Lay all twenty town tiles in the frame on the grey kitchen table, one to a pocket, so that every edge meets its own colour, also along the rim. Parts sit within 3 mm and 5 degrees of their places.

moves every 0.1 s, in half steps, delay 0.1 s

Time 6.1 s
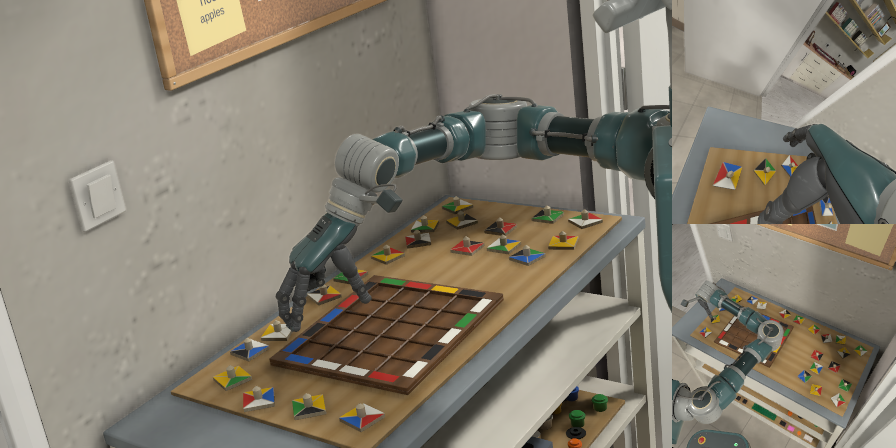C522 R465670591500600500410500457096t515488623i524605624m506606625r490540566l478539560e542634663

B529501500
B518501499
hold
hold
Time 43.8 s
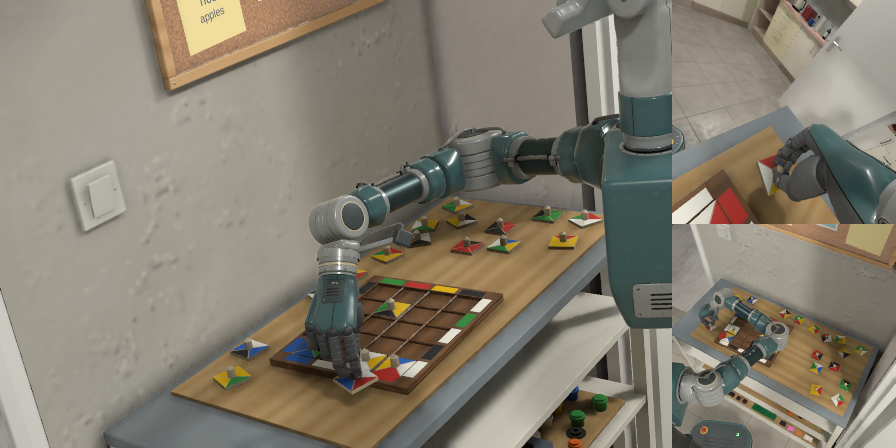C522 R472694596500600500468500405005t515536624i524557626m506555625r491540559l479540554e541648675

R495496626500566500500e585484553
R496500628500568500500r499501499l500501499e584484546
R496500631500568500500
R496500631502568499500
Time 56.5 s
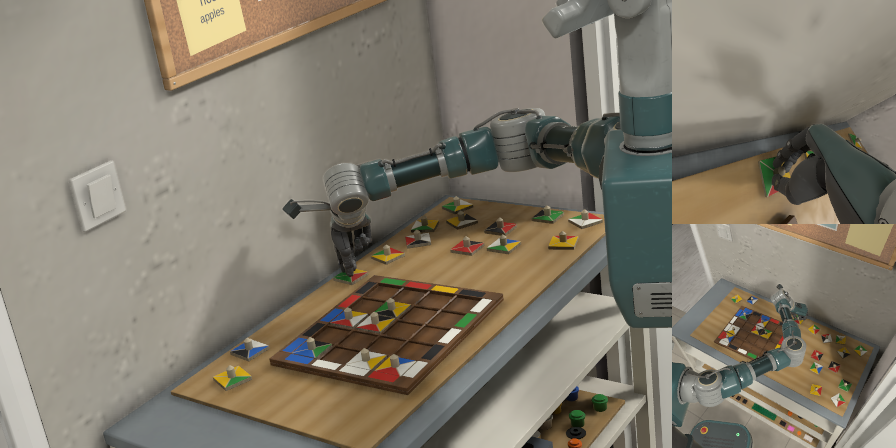C522 R469706706500600500491500600006t515534624i524554625m506556625r490540564l479539558e556647683

R504454492500494500500m500497499r500500497
R503448485500480500500t500504499l500500497
R506454478500458500500i499497499r500501498
R507462469500434500500
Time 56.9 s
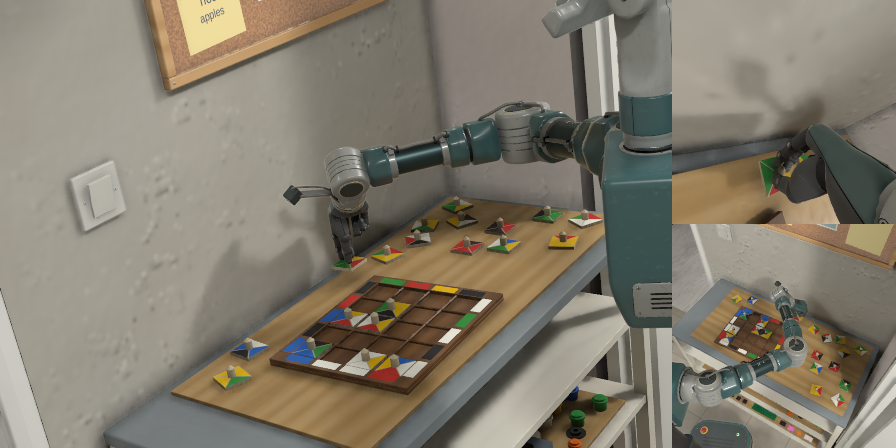C522 R469696704500600500476500597006t515534624i524553626m506556625r490540561l479539555e561644686

R509478463500416500500t500505499r499501499l500501499e568482523
R509490457500404500500t500506499r499501499
R510496454500396500500t500507498m500496499r500501498l500501499
R510498454498394501500i499497499r500501498l500501499
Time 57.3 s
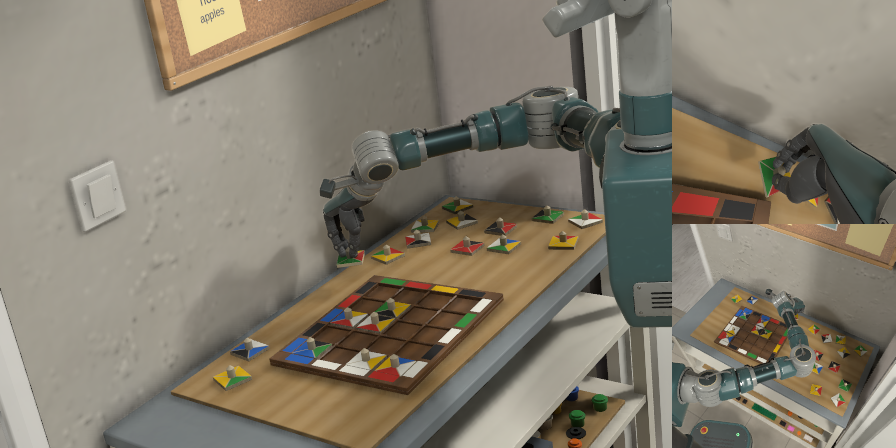C522 R471694697501600500428500569006t515534624i524553626m506556625r490541560l478540554e571642689

R508498455500398503500l500501499
R508498458500402503500m500496498l500501499
R506498459498406501500r500500499
R506498462498406501500
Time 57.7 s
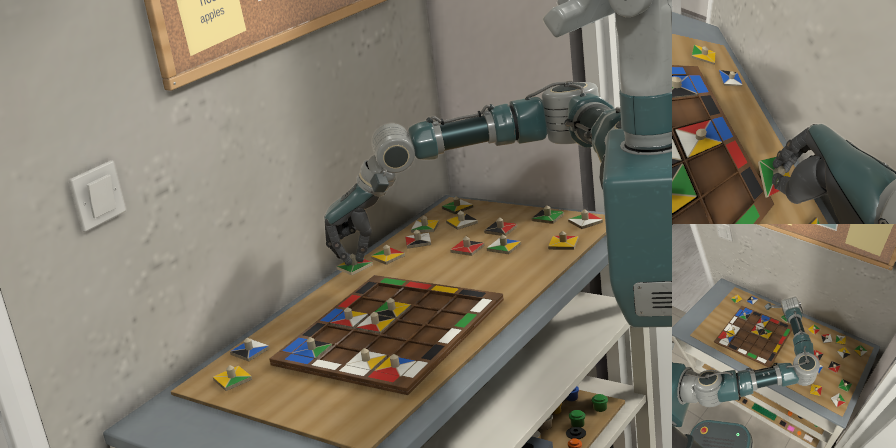C522 R473694689501600501400501504005t515534624i524553626m506555626r490542558l478541553e580641690

R506498459500404500500
R507500457500400500500e450512491
R507498454500396500500e440514486
R507498454500394503500e422510482
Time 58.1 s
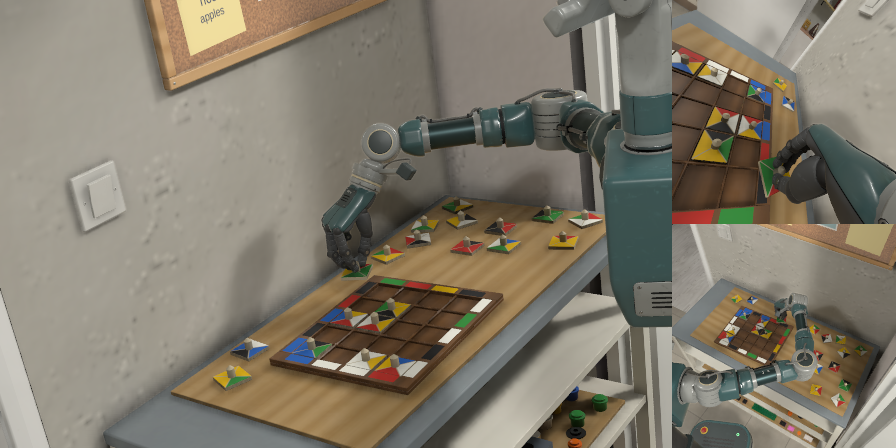C522 R474694679501600500427501432005t515534624i524553626m506555626r490542558l478541553e571644689

R510500454500394500500
R508500458500402500500
R508504461500412500500
R507514469500430500500
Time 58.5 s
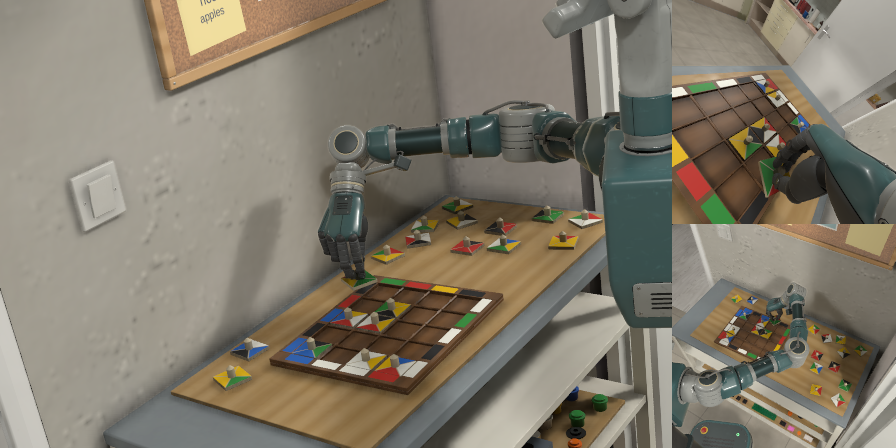C522 R475694672500600500480499402005t515534624i524553626m506555626r490542558l478541553e559645685

R507524477502448499500
R506530485502468499500
R504528492502484499500
R502516496
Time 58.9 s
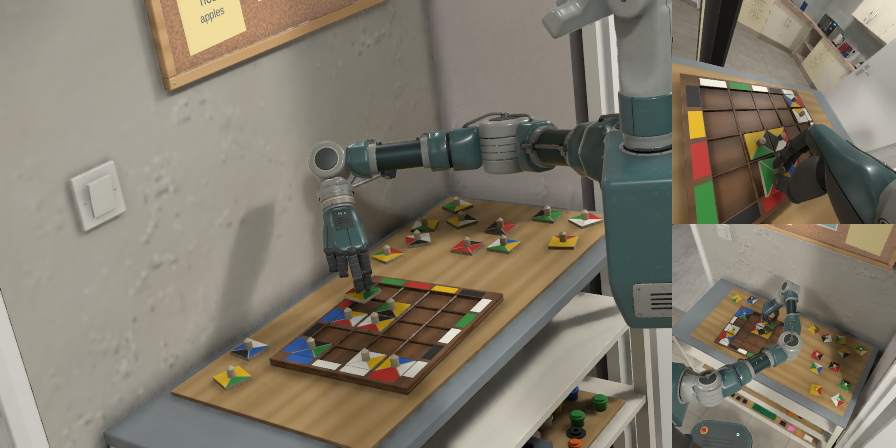C522 R476699668500600500514500401005t515534624i524553626m506555626r490542558l478541553e550648680

R500506497
hold
hold
hold
R505504496501492502500
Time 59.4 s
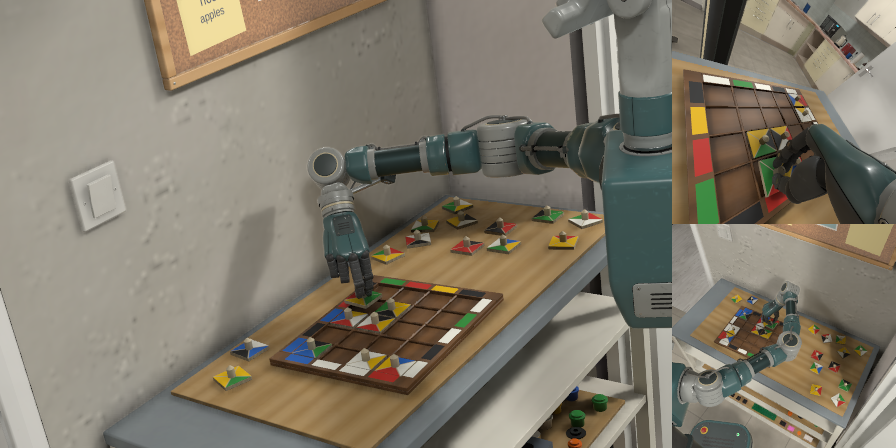C522 R476701668500600500515500401005t515534624i524553626m506555626r490542558l478541553e549649679

R508512494501484502500
R508518494500486500500
R505516496
R503512498
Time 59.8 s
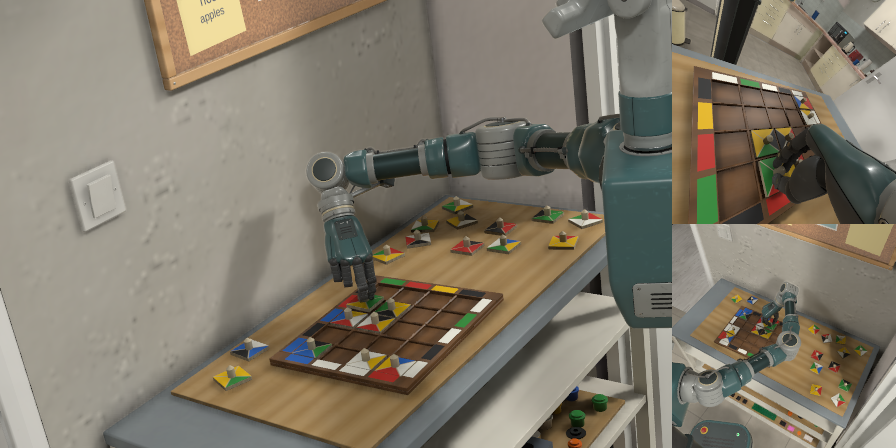C522 R477703667500600500522500402005t515534624i524553626m506555626r490542558l478541553e548650679

R502506499
hold
hold
hold
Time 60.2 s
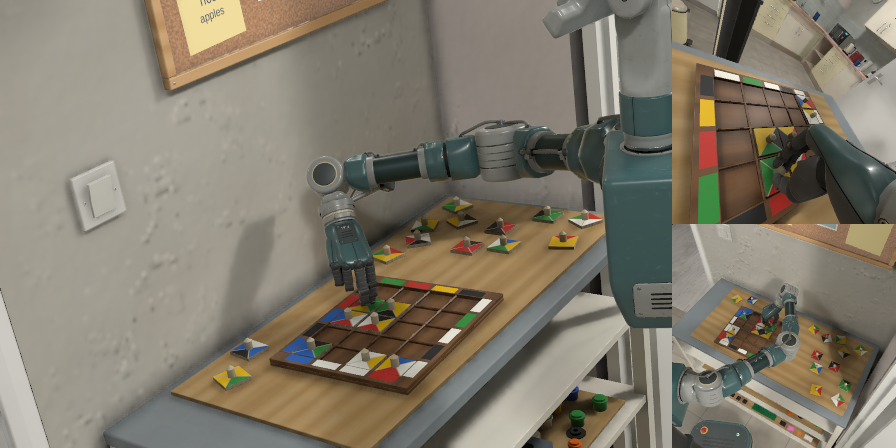C522 R477705668500600500522500403005t515534624i524553626m506555625r490542558l478541553e548650678

R502502496t500503499i500499499m500498499
R502504496t500499500i500499500m500499500
Ri500501500m500501500
R502498499t500499500i500502500m500502500e497492500
R502480499500504500500t500499500i500503500m500503500
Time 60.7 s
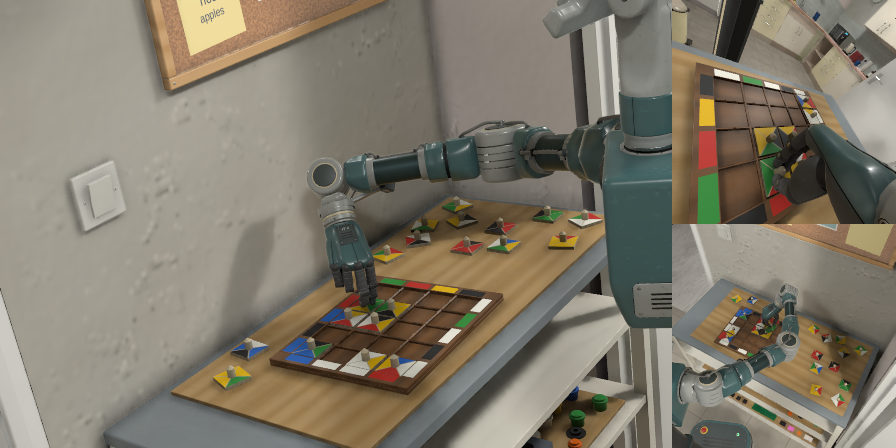C522 R477705667500600500522500403008t515532624i524553626m506556625r490542558l478541553e548651678

R502462503500510500500t500497500i500504500m500503500
R505454513500524500500t500492500i500512500m500510500r500500502l500499502
R511460530500538500500i500512500m500510500l500499504
R515474555501558502500t500496500r500498506l500500503
